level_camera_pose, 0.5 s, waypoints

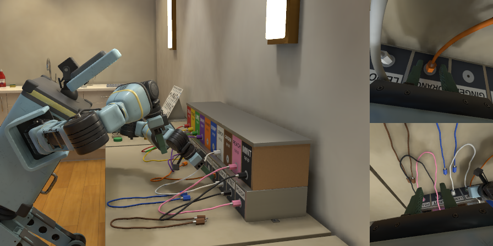R -79 327 1251, 26 96 6, -21 -1 98, 38. L 102 505 1495, 65 75 12, -19 0 98, 38. Base. Camera 557, 0 19 98, 100 1 0
R480582563526596506479499598038 L526626624565575512481500598038 B500500500

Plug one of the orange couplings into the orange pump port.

R480587570526596506479499598038 L509619628565575512482500598038
